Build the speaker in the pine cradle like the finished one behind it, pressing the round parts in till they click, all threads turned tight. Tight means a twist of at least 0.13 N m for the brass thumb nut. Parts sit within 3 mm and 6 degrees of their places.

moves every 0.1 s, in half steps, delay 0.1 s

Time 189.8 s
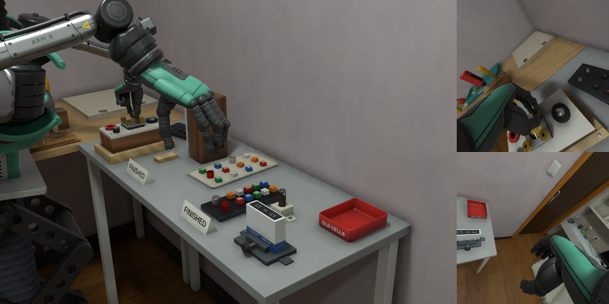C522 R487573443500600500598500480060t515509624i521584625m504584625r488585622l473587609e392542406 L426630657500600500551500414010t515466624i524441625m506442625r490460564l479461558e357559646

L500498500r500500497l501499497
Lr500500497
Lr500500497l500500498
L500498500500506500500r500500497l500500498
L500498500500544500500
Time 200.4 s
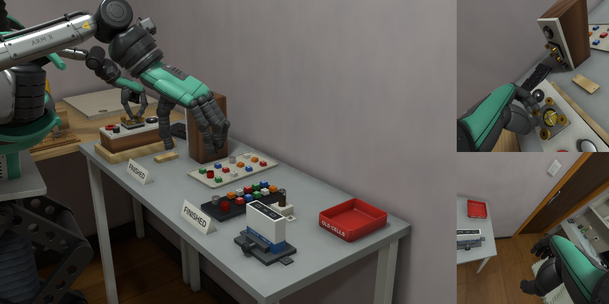C522 R487573443500600500598500480060t515509624i521584625m504584625r488585622l473587609e392543406 L425630657499600500408499462008t515466624i524443625m506442625r490457556l478458551e321560637

L500500500499576498500
L500500500499578498500
L500498500499586498500
L500498500501596497500
L501498502501604497500e579494529
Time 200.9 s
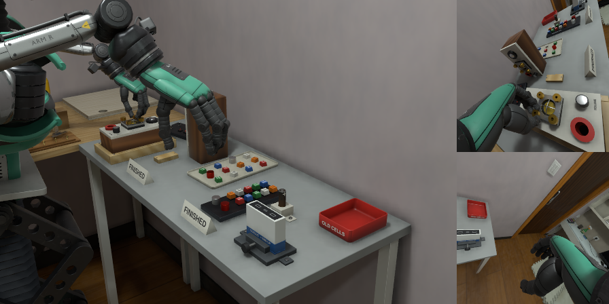C522 R487573443500600500598500480060t515509624i521584625m504584625r488585622l473587609e392543406 L425630657499600500405499532008t515466624i524443625m506442625r490457556l478458551e327560640

L501498502499608498500
L501498502500608500500
L502500499500608500500e604496512
L502500499502608499500
L502498499502608499500
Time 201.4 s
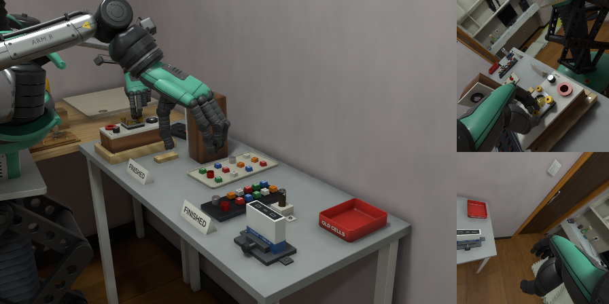C522 R487573443500600500598500480060t515509624i521584625m504584625r488585622l473587609e392542406 L426630657500600500473500596008t515466624i524443625m506442625r490457556l478458551e351559646

L500500500501608502500e587498493
L500500500501608502500t499486495i498507498m500508496
L502500499503608501500
L500500500503608501500t499487496e540488492
L500500500501582502500t500494498i499503499m500504498
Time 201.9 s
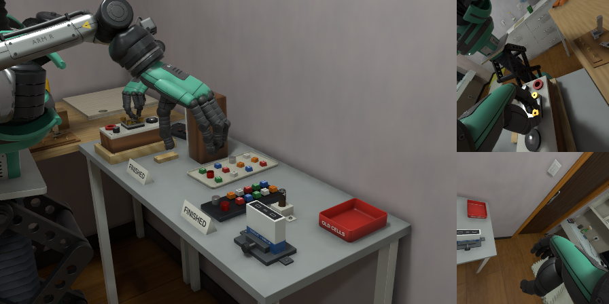C522 R488573443500600500598500480060t515509624i521584625m504584625r488585622l473587609e392542406 L426630657501600500566500575009t515466624i524442625m506442625r490457556l478458551e371559645

L500500500501540502500t501500500i501500500m499500500
Lt500501500i500499500m500499500
Lt500501500i500498500m500498500
Lt500502500i500497500m500498500
Lt500503500i500496500m500496500
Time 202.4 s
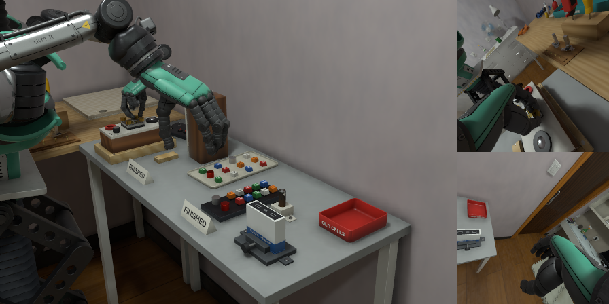C522 R487573443500600500598500480060t515509624i521584625m504584625r488585622l473587609e392543406 L426630657500600500589500546013t516468625i524440626m506440625r490457556l478458551e374557644

Lt500506500i500494500m500493500r500501502l500500502
Lt500504500r500502506l500501504
L500494500m500497500r500501505l501503504
L500482500r500501503l501502505
L500476500500484500500m500499500r500502504l500500503
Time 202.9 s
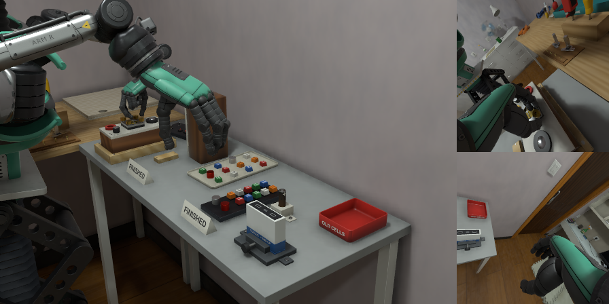C522 R488573443500600500598500480060t515509624i521584625m504584625r488585622l473587609e392543406 L426629657500600500589500546024t515473625i524434626m506434625r490459561l479460555e374557644

L498484501500444500500l500500503
L498496501500408500500r500501503e473506506
L498500501500394500500r500500502
L498498501500392500500l500500501
L496500501500392500500r500499501
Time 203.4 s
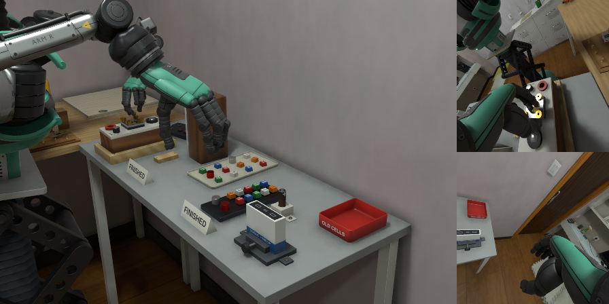C522 R488573443500600500598500480060t515509624i521584625m504584625r488585622l473587609e392542406 L426627657500600500542500591024t515473625i524434626m506433625r490461565l478461559e369557645

L497500499499392498500e412498506
L497500499499392498500
L499498498500392500500
L499498498500392500500
L499498498501390497500
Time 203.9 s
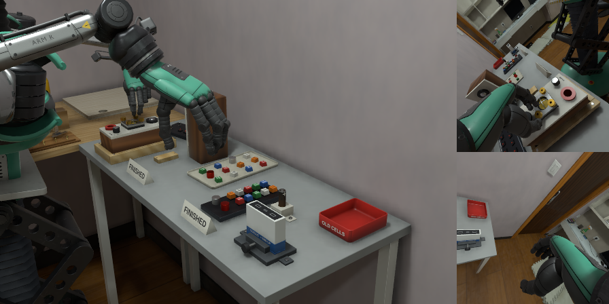C522 R487573443500600500598500480060t515509624i521584625m504584625r488585622l473587609e392543406 L425627657499600500447499585024t515473625i524434626m506433625r490460566l478460559e346558646

L498498497501390497500
L499498496500396500500
L501500497500408500500
L502500499502416499500
L501500497500418500500
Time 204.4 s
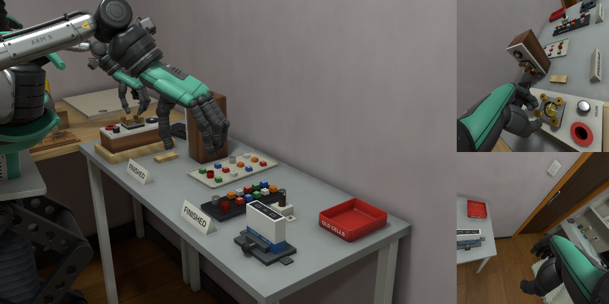C522 R487573443500600500598500480060t515509624i521584625m504584625r488585622l473587609e392543406 L425627657499600500400499508024t515473625i524434626m506433625r490460566l478460559e324560639

L501498497500420500500
L502498499500420500500
L502498499500414500500
L503500501502408499500
L502500503503402501500
